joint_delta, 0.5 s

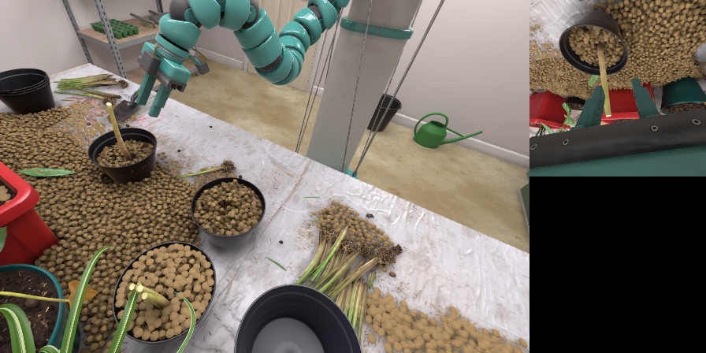R joints 49 19 -29 22 -52 -37 159, 703 -504 231, 42 -36 -83, 43 89 -17, 40. Torso joints 560. Camera 1115 -118 546, -68 -15 -72, -30 95 9

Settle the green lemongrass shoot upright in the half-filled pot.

R539521511487570499503500 T499
